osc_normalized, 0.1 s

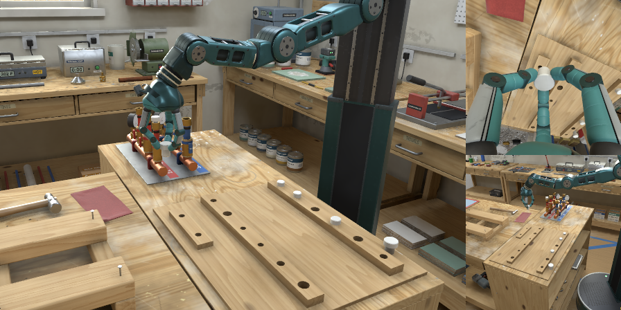R 675 -288 200, 0 0 -100, -79 62 0, 25, tips 0 -18 151, 18 10 152, -20 11 151. Base. Camera 1510 380 594, -81 -46 -37, -50 87 3

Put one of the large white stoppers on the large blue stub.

[-0.013, -0.020, 0.007, 0.000, 0.001, -0.014, 0.67, 0.000, 0.000, 0.000, 0.000, 0.000, 0.000, 0.000, 0.000, 0.000, 0.000, 0.000, 0.000]
